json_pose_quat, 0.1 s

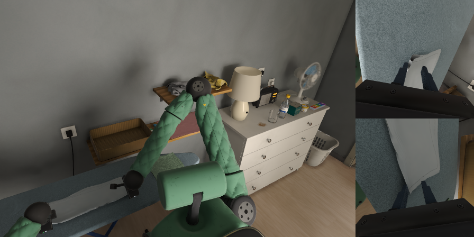R 503 88 17, 52 0 -85, 85 1 52, 35. L 507 464 19, 52 0 -86, 85 -4 52, 35. Base. Camera -310 310 975, 72 -45 -53, -50 -86 4
{"right": {"position": [0.503, 0.088, 0.017], "rotation": [0.194, 0.678, 0.683, 0.191], "gripper": 0.035}, "left": {"position": [0.507, 0.464, 0.019], "rotation": [0.186, 0.694, 0.668, 0.194], "gripper": 0.035}, "base": [0.000, 0.000, 0.000]}

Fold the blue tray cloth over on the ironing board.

{"right": {"position": [0.495, 0.088, 0.025], "rotation": [0.168, 0.684, 0.690, 0.163]}, "left": {"position": [0.498, 0.463, 0.027], "rotation": [0.159, 0.695, 0.682, 0.167]}}
